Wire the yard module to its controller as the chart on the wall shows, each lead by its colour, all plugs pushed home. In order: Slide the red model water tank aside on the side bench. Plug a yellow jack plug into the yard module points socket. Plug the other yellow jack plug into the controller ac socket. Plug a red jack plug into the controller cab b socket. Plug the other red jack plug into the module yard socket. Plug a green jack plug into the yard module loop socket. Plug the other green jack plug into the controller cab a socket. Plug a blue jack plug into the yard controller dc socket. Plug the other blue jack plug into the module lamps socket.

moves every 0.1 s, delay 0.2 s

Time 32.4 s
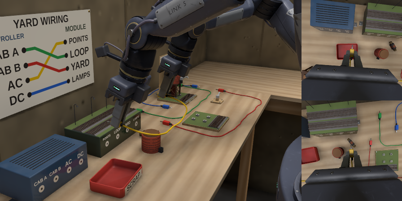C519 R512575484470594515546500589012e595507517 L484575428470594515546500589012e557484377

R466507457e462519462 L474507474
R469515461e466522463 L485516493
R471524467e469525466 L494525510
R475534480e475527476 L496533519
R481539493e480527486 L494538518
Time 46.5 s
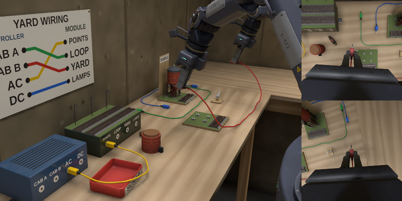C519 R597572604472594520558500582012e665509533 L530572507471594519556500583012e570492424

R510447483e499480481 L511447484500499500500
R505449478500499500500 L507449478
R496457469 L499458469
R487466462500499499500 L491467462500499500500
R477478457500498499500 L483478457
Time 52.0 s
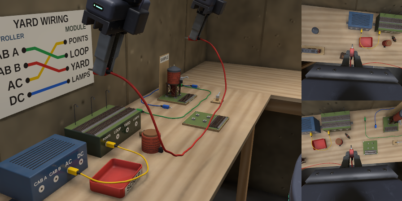C519 R536531482470594516546499589012e625493502 L485531385470594516546499589012e575480346

hold
hold
hold
hold
hold
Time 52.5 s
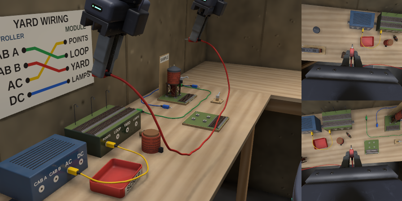C519 R536532482470594516546500589012e625493500 L485532384470594516546500589012e575480344

hold
hold
hold
hold
hold
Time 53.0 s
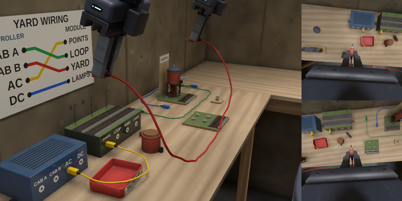C519 R536532481470594516546500589012e625493500 L485532384470594516546500589012e575480344

hold
hold
hold
hold
hold
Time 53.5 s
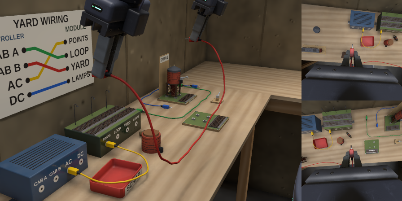C519 R536532481470594516546500589012e625493500 L485532384470594516546500589012e575480344

hold
hold
hold
hold
hold
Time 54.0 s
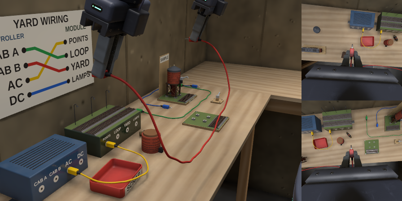C519 R536532481470594516546500589012e625493500 L485532383470594516546500589012e575480344

hold
hold
hold
hold
hold
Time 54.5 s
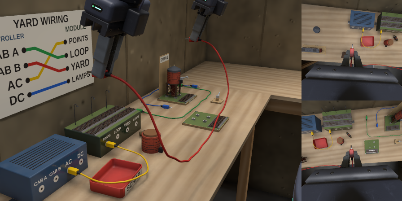C519 R536532481470594516546500589012e625493500 L485532384470594516546500589012e575480344

R497505498 L500505504
R491512496 L498512510
R481523494 L495523520
R473532492 L492533528
R469540493 L489540531
